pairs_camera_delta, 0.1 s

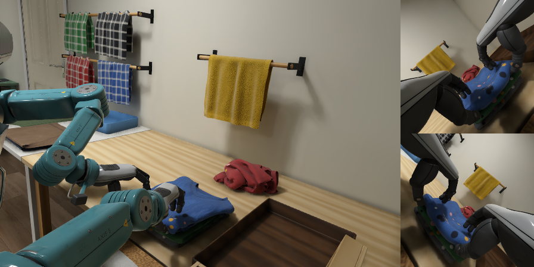R -73 199 655, 10 74 67, 38 -65 66, 41, tips 15 19 124, 21 75 125, 4 75 125. L -168 170 723, 28 79 54, -73 55 -42, 42, tips 15 -19 124, 21 -76 125, 4 -76 125. Base. Camera 462, 8 -96 -28

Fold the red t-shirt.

R: position x=+0 y=-9 z=-4 rotation rx=-2.9 ry=-0.5 rz=+0.8 grip=+5 thumb thumb_x=+0 thumb_y=-4 thumb_z=+0 index index_x=+0 index_y=+3 index_z=+0 middle middle_x=+0 middle_y=+3 middle_z=+0 | L: position x=+0 y=-8 z=-4 rotation rx=-1.9 ry=-0.8 rz=+2.0 grip=+5 thumb thumb_x=+0 thumb_y=+2 thumb_z=+0 index index_x=+0 index_y=-2 index_z=+0 middle middle_x=+0 middle_y=-2 middle_z=+0 | base forward=+0 left=+0 turn_left=+0.0
